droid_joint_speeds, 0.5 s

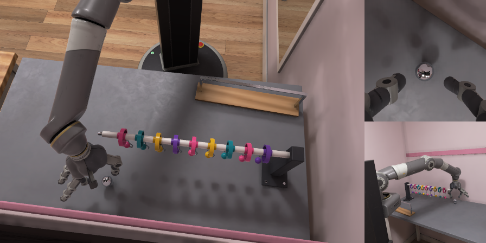R joints 40 75 15 42 -24 64 28, 733 -417 893, 20 4 -98, 19 -98 0, 58, tips 0 -42 176, 30 125 157, 0 39 178, -30 125 157. Torso joints 858. Base. Camera 957 -191 1784, -37 7 -92, 20 98 0

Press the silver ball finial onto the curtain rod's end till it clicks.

[-0.04, 0.17, -0.01, -0.16, 0.01, -0.02, -0.01, 0.62, 0.000, 0.000, 0.000, 0.000, 0.000, 0.000, 0.000, 0.000, 0.000, 0.000, 0.000, 0.000, 0.000, 0.000, 0.000, 0.000]
